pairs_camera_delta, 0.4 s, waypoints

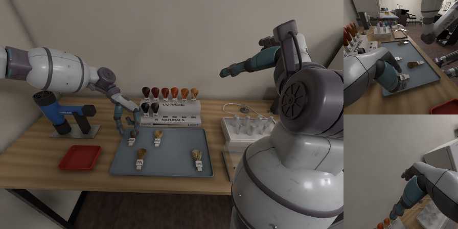R 195 -146 399, -36 -23 90, 80 -57 18, 119, tips 21 -14 152, 30 130 154, 6 130 155. L -193 73 680, -3 99 12, -100 -4 3, 19, tips 21 -31 153, 22 -85 155, 9 -54 93. Camera 541, 0 -77 -63

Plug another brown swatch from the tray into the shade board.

R: position x=+0 y=+0 z=+0 thumb thumb_x=+0 thumb_y=+0 thumb_z=+0 | L: position x=+13 y=+21 z=+6 rotation rx=+0.2 ry=-0.2 rz=+0.2 thumb thumb_x=+0 thumb_y=+1 thumb_z=+1 index index_x=+0 index_y=+1 index_z=+0 middle middle_x=+0 middle_y=+0 middle_z=+0
